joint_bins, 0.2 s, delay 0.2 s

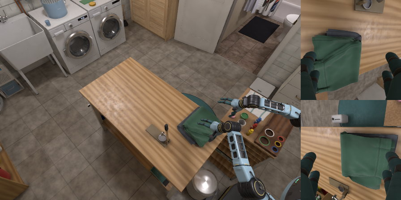R joints 113 19 -104 55 96 -72 -148, 693 -137 254, 50 4 -87, -86 -6 -50, 112, tips 19 -66 131, 19 66 131, -19 66 131, -19 -66 131. L joints 115 14 -106 58 -87 74 48, 678 104 252, 50 3 -87, 86 7 50, 112, tips 19 66 131, 19 -66 131, -19 -66 131, -19 66 131. Torso joints 669. Base. Camera 542 728 1334, 43 -38 -82, -66 -75 1

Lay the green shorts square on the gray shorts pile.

128 125 130 122 131 121 124 255 128 128 128 128 128 128 128 128 128 128 128 128 129 132 129 132 130 131 127 255 128 128 128 128 128 128 128 128 128 128 128 128 128 128 128 128
